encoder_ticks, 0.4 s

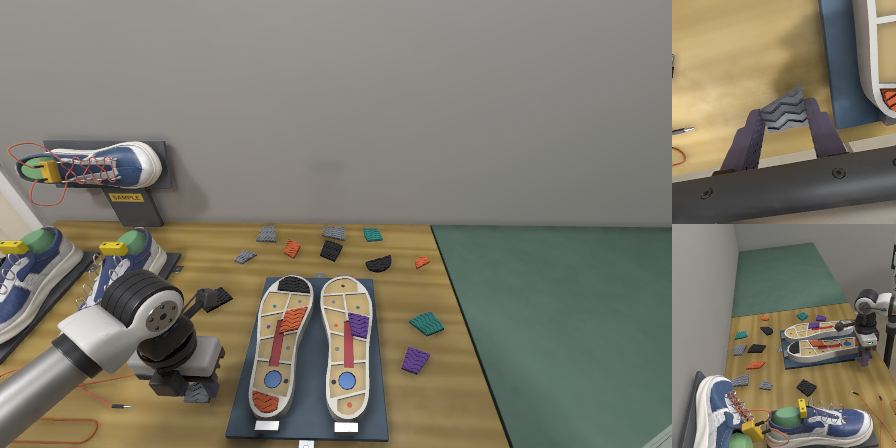R joints -85 92 85 140 85 92 -28, 541 84 851, 0 0 -100, -44 -90 0, 41. Torso joints 564. Base. Camera 249 -35 1368, 72 -32 -62, -40 -91 0
1075,3096,3014,3639,3014,3092,1729,41,564,0,0,2048

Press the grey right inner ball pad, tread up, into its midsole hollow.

1171,3105,2965,3610,2973,3121,2023,31,564,0,0,2048
